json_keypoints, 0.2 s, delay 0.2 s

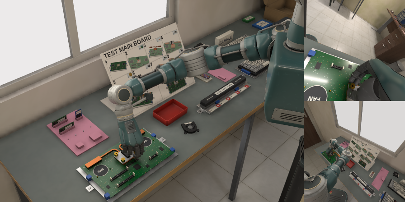R 509 112 850, 5 -7 -100, -65 75 -9, 13, tips 15 32 125, 23 60 125, 7 61 125, -9 40 66, -21 39 59. Base. Camera 189 948 1802, 23 -75 -63, -96 -29 0
{"arm": {"points": [502.9, 120.4, 970.0, 520.1, 99.6, 851.9, 498.3, 124.8, 849.1], "thumb": [14.8, 32.0, 124.6], "index": [23.3, 60.3, 125.4], "middle": [6.5, 60.6, 125.2], "ring": [-9.5, 40.1, 65.9], "little": [-21.4, 39.1, 59.3]}, "base": [0.0, 0.0, 0.000]}

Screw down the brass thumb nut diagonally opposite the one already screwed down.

{"arm": {"points": [505.2, 122.5, 969.8, 512.7, 102.2, 851.3, 506.3, 121.0, 849.4], "thumb": [15.4, 41.8, 122.1], "index": [23.3, 55.9, 124.3], "middle": [6.1, 56.1, 123.3], "ring": [-9.5, 40.2, 63.4], "little": [-21.4, 39.1, 57.7]}, "base": [0.0, -0.1, 0.000]}
